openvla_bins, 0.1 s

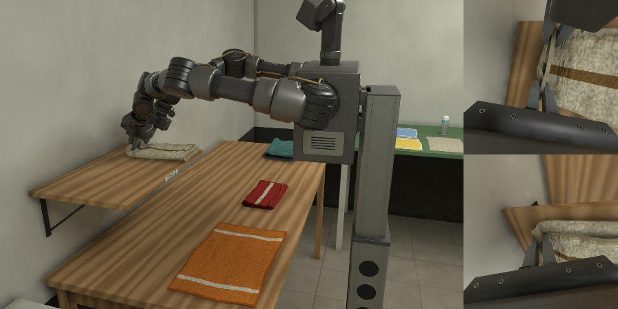R -348 -60 1599, -49 85 19, 84 52 -13, 9. L -377 -34 1517, -33 70 63, 84 52 -13, 7. Base. Camera 765, -2 -95 -31

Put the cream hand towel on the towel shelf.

128 128 128 128 128 128 13 128 128 128 128 128 128 11 128 128 128
